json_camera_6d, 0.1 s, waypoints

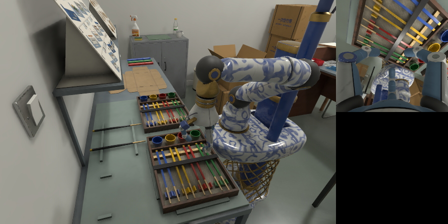R 110 100 623, 0 84 54, -24 -52 82, 59, tips 0 -37 139, 32 19 139, -32 19 140. Base. Camera 569, 0 -84 -54
{"arm": {"position": [0.110, 0.100, 0.623], "rotation": [-0.971, 0.127, -0.204, -0.240, -0.521, 0.819], "gripper": 0.059, "thumb": [0.000, -0.037, 0.139], "index": [0.032, 0.019, 0.139], "middle": [-0.032, 0.019, 0.140]}, "base": [0.000, 0.000, 0.000]}

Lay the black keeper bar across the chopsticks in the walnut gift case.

{"arm": {"position": [0.128, 0.081, 0.603], "rotation": [-0.971, 0.132, -0.199, -0.239, -0.522, 0.819], "gripper": 0.060, "thumb": [0.000, -0.038, 0.139], "index": [0.033, 0.019, 0.139], "middle": [-0.033, 0.019, 0.140]}, "base": [0.000, -0.001, 0.000]}
